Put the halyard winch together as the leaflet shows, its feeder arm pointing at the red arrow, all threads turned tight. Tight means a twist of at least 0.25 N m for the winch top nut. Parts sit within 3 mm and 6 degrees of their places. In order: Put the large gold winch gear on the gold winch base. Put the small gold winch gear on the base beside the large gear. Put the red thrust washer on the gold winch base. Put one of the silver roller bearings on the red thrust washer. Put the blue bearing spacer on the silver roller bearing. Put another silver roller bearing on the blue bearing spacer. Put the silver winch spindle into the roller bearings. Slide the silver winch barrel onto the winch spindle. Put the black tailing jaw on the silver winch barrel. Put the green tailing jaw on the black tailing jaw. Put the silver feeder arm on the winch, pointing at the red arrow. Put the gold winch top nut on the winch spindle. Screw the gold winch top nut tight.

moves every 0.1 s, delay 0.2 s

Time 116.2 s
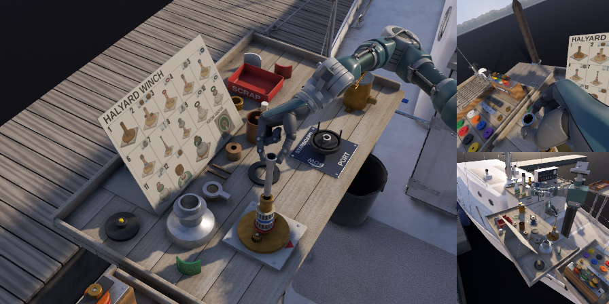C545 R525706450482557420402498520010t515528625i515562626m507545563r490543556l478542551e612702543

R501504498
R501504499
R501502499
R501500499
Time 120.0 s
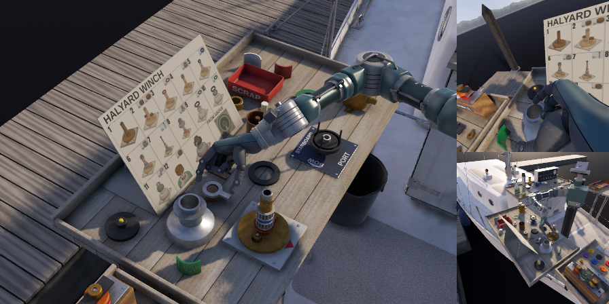C545 R489736456461558428412498547047t515504624i515589625m506543574r490540564l478539559e596716532

R482519499500505501500
R491513498500503501500
R498507497
hold
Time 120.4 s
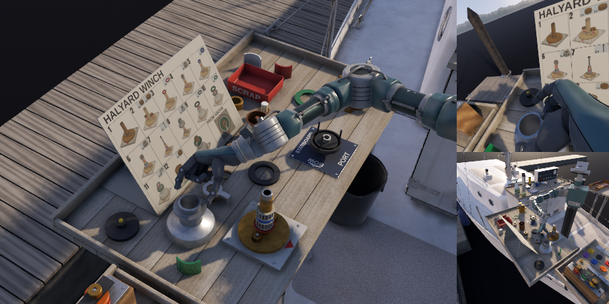C545 R482743456456557431415498552047t515504624i515589625m506543574r490540566l479539560e591721527

R501499499
hold
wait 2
R499505496501500500500t500505500i500495500
R498511494
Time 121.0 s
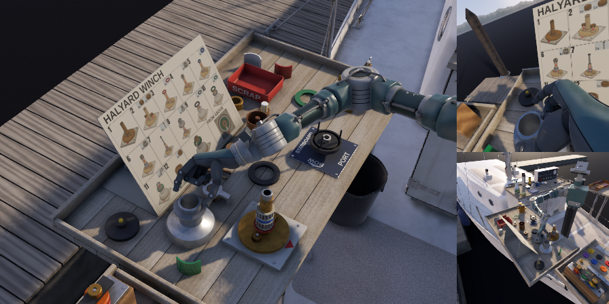C545 R482744456456557431415498553047t515504624i515589625m506543574r490540566l479539560e591721526

R499513495t500505500i500495500
R500510498t500505500i500495500
R501506499i500495500
Rt501504500i500495500
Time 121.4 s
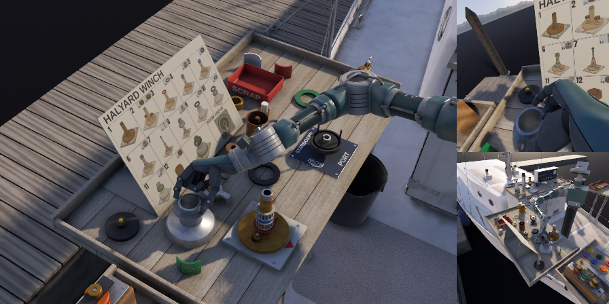C545 R481749455456558431415498552039t515509624i515583625m506543574r490540566l479539560e590724525

Rt500504500i500495500
Rt500504500i500499500
Ri500495500
Rt502516498i502483497m500500497r500500498l500500498
R501500499t502527495i503472494r500500497
Rt503531493i504469491m500500497l501500497
Rt503533492i504468491m500500497r500500497
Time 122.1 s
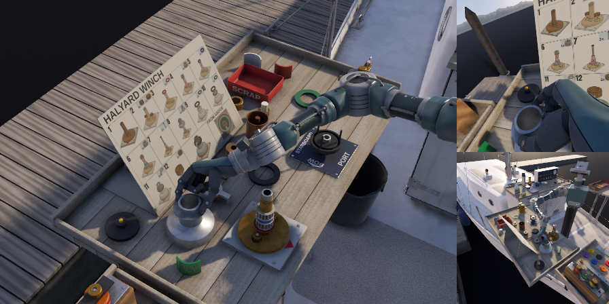C545 R481749455456558431415498552031t515515624i515577625m507543572r490540563l479539558e590724525

Rm500500497r500500497l501500497
Rm500500497
Rm500500497r500500497l500500498
Rm500500497l500500498
R501498499
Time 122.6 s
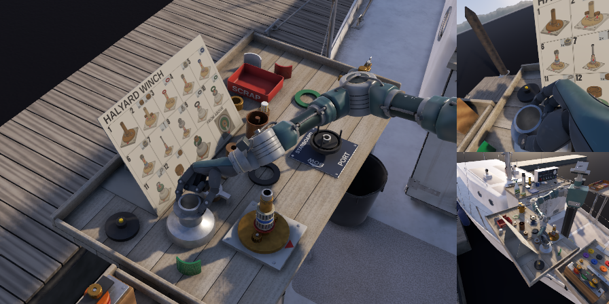C545 R481750455456558431415498552030t515515624i517577625m507543567r491540559l479539554e590724525

R501496499m500500497r500501498l500501498
R501494499
R502489499
R504483499500499501500t504532492m500501499r499501499l500501499
R509474500500497501500e503485508
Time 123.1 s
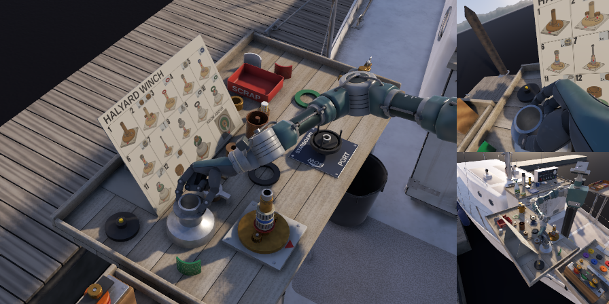C545 R481749455456558431415498552030t514515624i517577625m507544564r491541557l479540552e590724525

R514466502500496500500t508532492m500501499r499501499l500501499e505477512
R518459503500494500500
R522455503500493500500
R524454503500493500500r500502499
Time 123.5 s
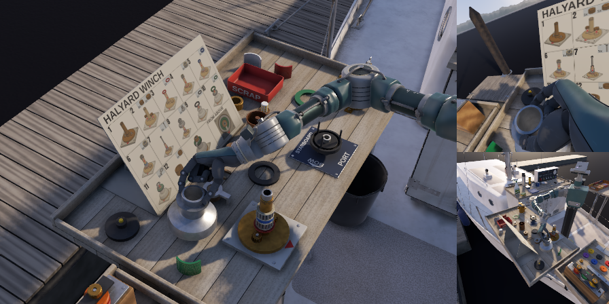C545 R485738455459558429413498549031t514515624i517577625m507545563r490542556l478541551e592716530

R526455502500492500500
R528456500500492500500
R531459499500492500500e516482512
R535464496500491500500e516484511
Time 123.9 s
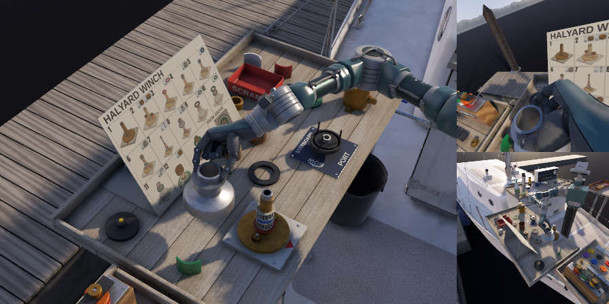C545 R496719456467558425408498539031t515515624i517577625m507545563r490543556l478542551e599707535

R539471493500491500500e518487512
R543481490500492500500
R543489488500494500500
R535499489500495500500
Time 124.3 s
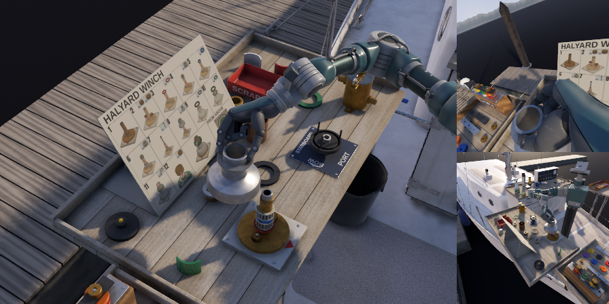C545 R511705454477558422404498527031t515515624i517577625m507545563r490543555l478542551e607701540

R525508491499496500500
R514517495
R506524498500499500500
R502530499
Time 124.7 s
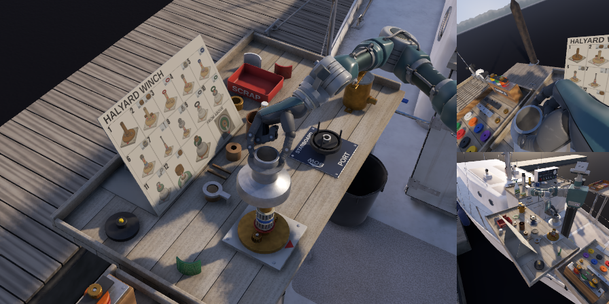C545 R525706450482557420402498521031t516515624i517577625m507545563r490543555l478542551e612703543

R501532500
R501526500t506533492
R502516499
R502507498
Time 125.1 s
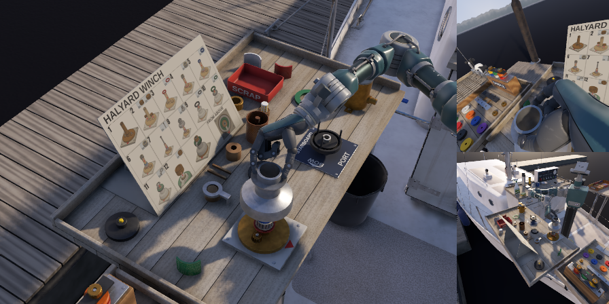C545 R525720450482558420402498520031t515515624i517577625m507545563r490543555l478542551e614707543

hold
hold
hold
R501502499e501498500
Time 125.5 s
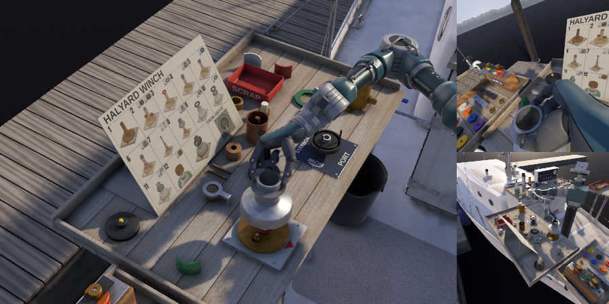C545 R525723450482558420402498520031t517515625i517577625m507545563r490543555l478542551e615708543

R500506499e501499500
R501507499501500500500e501501500
R501506499e501500501
R501506499e501502500
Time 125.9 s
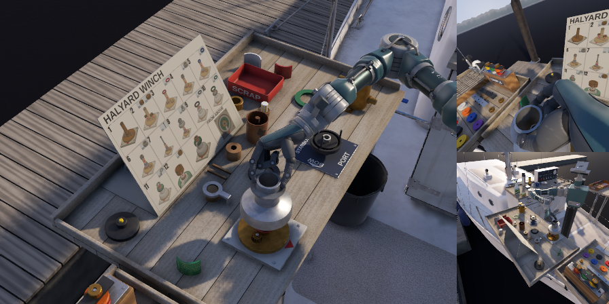C545 R525725450482558420402498520031t517515625i517577625m507545563r490543555l478542551e615708543

R501505500e503504501
R502505499e502500501
R502505499e502502501
R501506499e501503500
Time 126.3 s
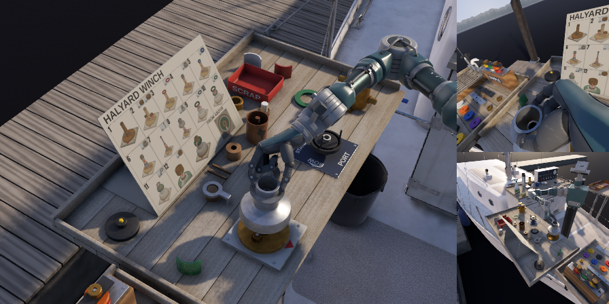C545 R525729450482558421402498520031t517515625i517577625m507545563r490543555l478542551e615708543

R501509499e501502500
R501513499
R502516499
R502520499
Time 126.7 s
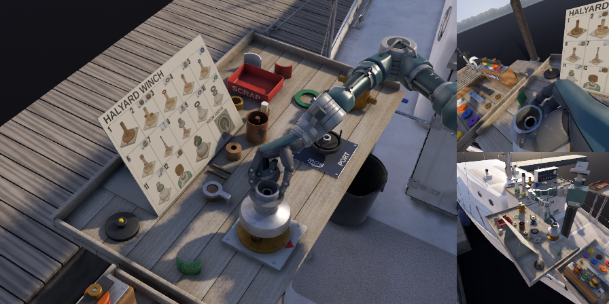C545 R525733450482558421402498520031t517515625i517577625m507545563r490543555l478542551e615710543

R501519499
R501515499
R502509499
R502504499
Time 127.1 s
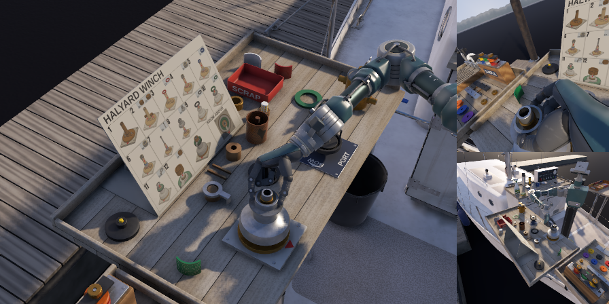C545 R525741450482558421402498520031t517515625i517577625m507545563r490543555l478542551e615713543

R501501499
R501500499
hold
hold
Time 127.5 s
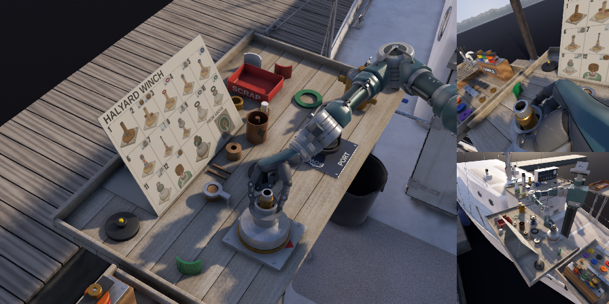C545 R525744450482558421402498520031t517515625i517577625m507545563r490543555l478542551e615714543

R501500499t502517497i500484497
R501500499500499500500t499500500i499500500
Rt500499500i500501500
R501499500500501500500t500499500i501501500
R502497504501502499500t501499500i501502500
R503496509502503499500t500498500i500502500
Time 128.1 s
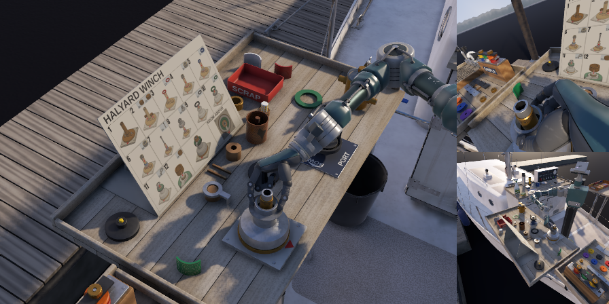C545 R525744450483558421402497520034t517512625i516579626m507545563r490543555l478542551e615714543

R504502520503506499500t499492499i499508500m500499504r500498504l501498502
R505509530505509499500t499488499i499513500m500498507l501497503
R505516538507512498500t499486500i499517500m500498508r500498507l500498505
R505521542508513497500t499485500i499515499m500500506r500500504
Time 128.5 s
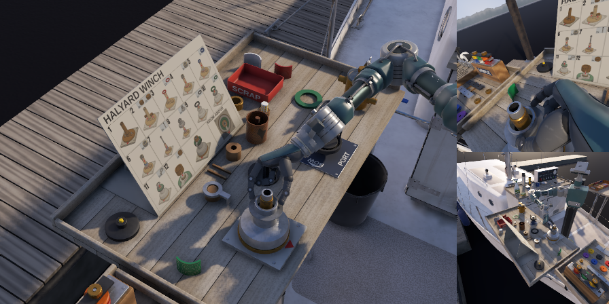C545 R526745459476562425404498529045t517505624i516587626m507543566r490541558l479540553e621712545

R505522544509514497500t499489499i499511498m500501505r500500503l500500502
R505521546510514496500t499494499r500500502l501500502
R505520546510514495500r500500502
R504519546510513494500i500501500r500500502
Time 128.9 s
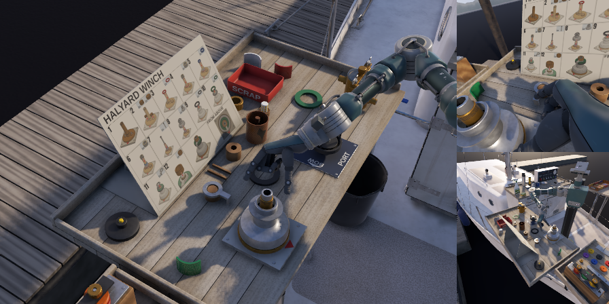C545 R528755479466572440412498547068t515490624i515603624m507543574r490541563l478539557e631710548

R504518541509512494500r500500502l500500502
R503518535509511494500
R501516522507508496500r500499501
R499513510504505498500
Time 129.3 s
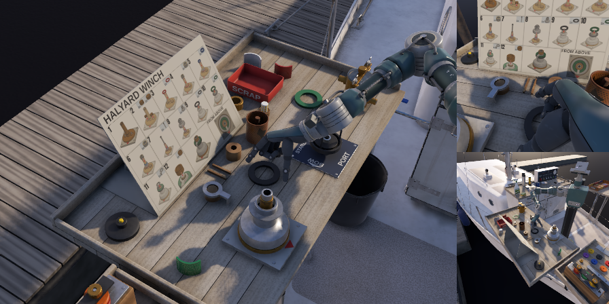C545 R530762497463581455421499561070t515490624i515604624m507544574r490541565l479539559e635709548

R499508503
R501502499501501499500
hold
hold
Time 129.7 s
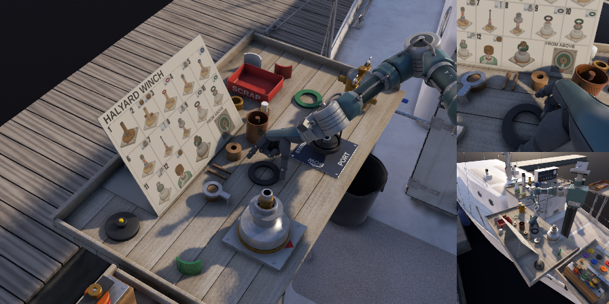C545 R529767502463585461425498566069t515490624i515604624m507544574r490540566l478539559e634710548

hold
hold
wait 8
R499505498t500507501i500492501e497498500
R497511497499499500500
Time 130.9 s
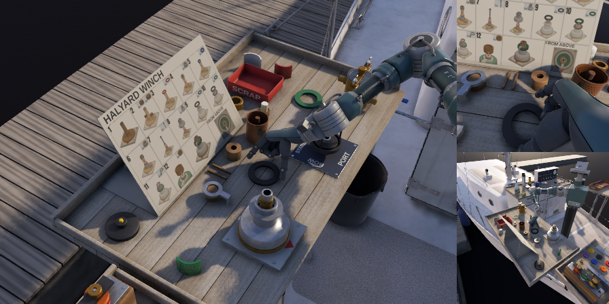C545 R529767502464585462425498566069t515490624i515604624m507544574r490540566l478539559e634710548

R498511497t500506501i500493501
R500509498t500504500i500494500
R501505498t500499500
Rt499505501i500495501
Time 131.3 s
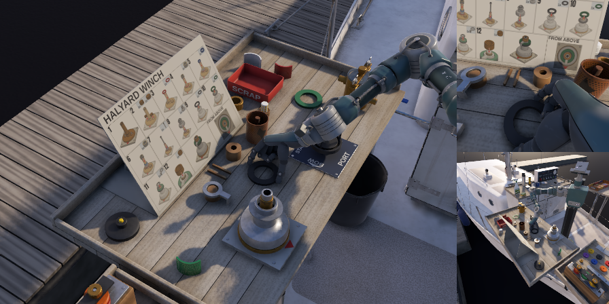C545 R528771501464584460424499566059t516496625i515595625m507544574r490540566l478539559e632711548

Rt499511502i500491502m500500497r500500498l501501498
R501504498t498517502i500486502r500500497
Rm500500497l501500497
Rm500500497r500500497l500500498
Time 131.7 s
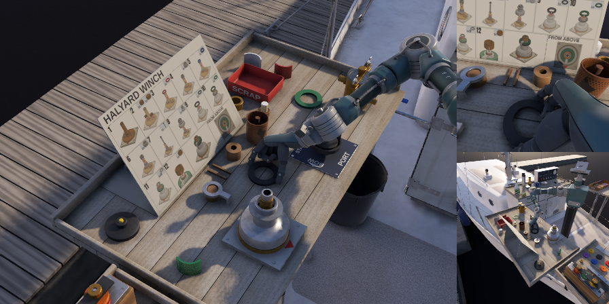C545 R528771501464584460424499566058t517496625i515594626m507544572r490540564l479540558e632711548

Rm500500497r500500497l500500498
Rt498515501m500500497r500500497l500500498
hold
Rm500500497r500501497l501501498
hold
R501504499m500500497r500501497l500501498
R501503499
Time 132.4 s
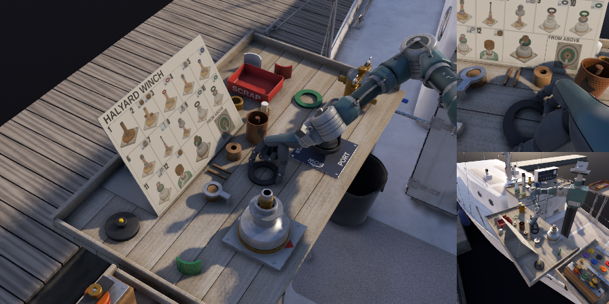C545 R528771501464584460424498566057t517497625i515593626m507544566r490540559l479540554e632711548

R501502499m500501498r499501498l500501498
R501497498
R501489496
R501478489i501486501r500502499
R501470482500499501500
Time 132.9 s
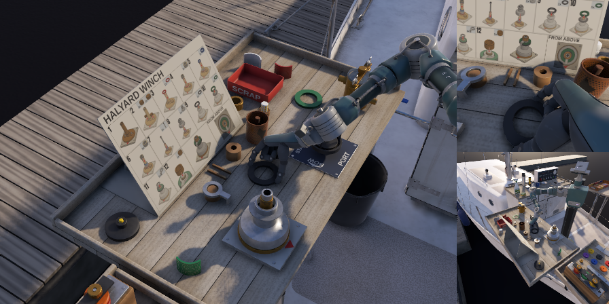C545 R528771501464585460425499566057t515497625i515594626m507545563r490542556l479542551e632710548

R501463475500498500500
R500459471500497500500
R500458469501497500500t502514502m500500499
R500459468501497500500
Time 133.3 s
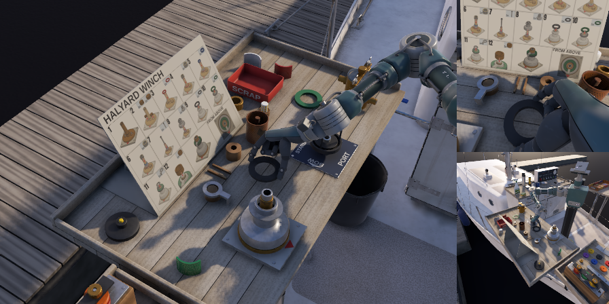C545 R528757492465584460423499564057t514497625i516594626m507545563r490543556l479542551e628709547

R500460467500496500500
R500461465500496500500e474495492
R500464463500496500500e470493490
R499468460500496500500e465493485
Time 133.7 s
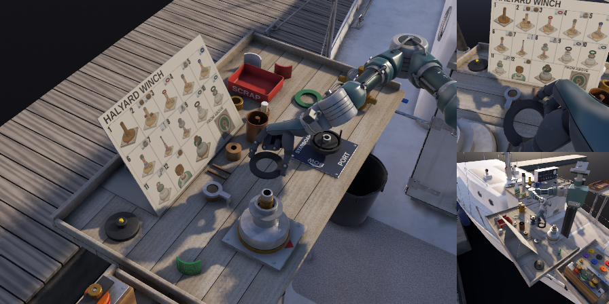C545 R528739479467585458420498560057t515497625i516593626m507545562r490543556l479542551e618708544

R497476456500496500500e462497482
R496484454500496500500e461498478
R497497459500496500500e469502481
R499506468500497501500
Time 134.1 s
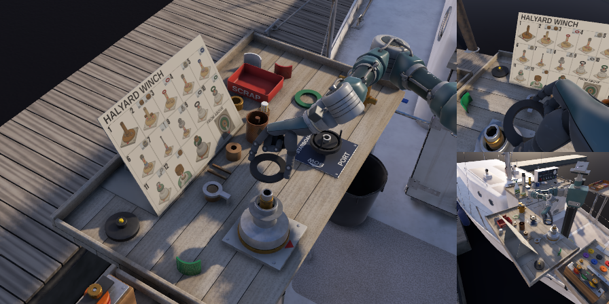C545 R526727461469585457417498555057t515497625i516593626m507545562r490543556l479542551e600706537

R501515482500498500500
R502520492
R501520498
R501516499
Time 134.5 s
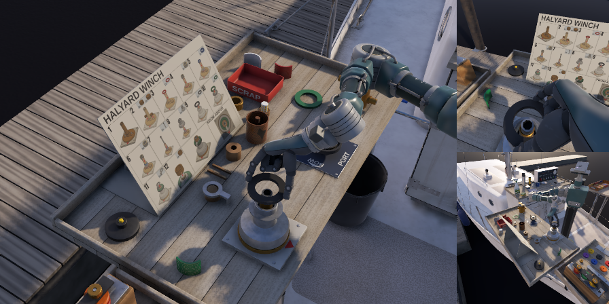C545 R525731450471585456415498552057t515497625i516593626m507545562r490543556l479542551e594709532

R501509499
hold
hold
hold
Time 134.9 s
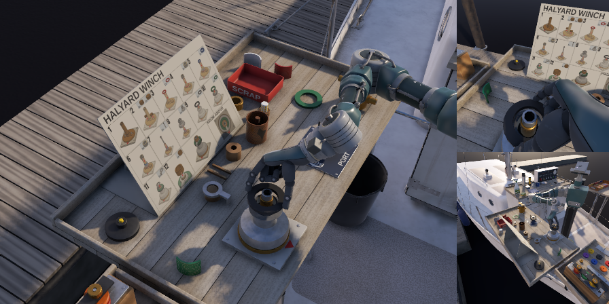C545 R525737450471585455415498552057t515497625i516593626m507545562r490543556l479542551e595712532

R502502500497500502500
R503505502494500504500t502515501i499487500
R503505501495500503500
R501503499
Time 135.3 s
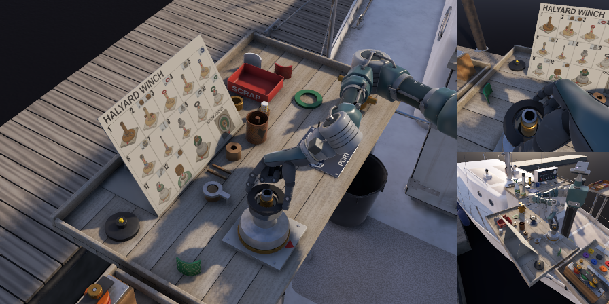C545 R526738450469582452415498552057t516497625i515593626m507545562r490543556l479542551e598713534

R500502497
hold
R501500498t499513501i501485501
R501500498501500499500
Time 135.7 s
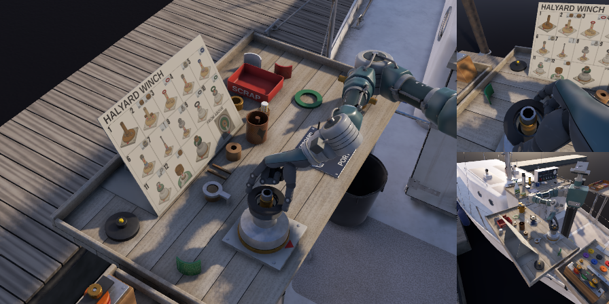C545 R525739450468581450415498552057t517498625i514594625m507545562r490543556l479542551e598714534

R500501498502500499500
R500501498503500499500
R501501499503500499500
R501501499502500499500
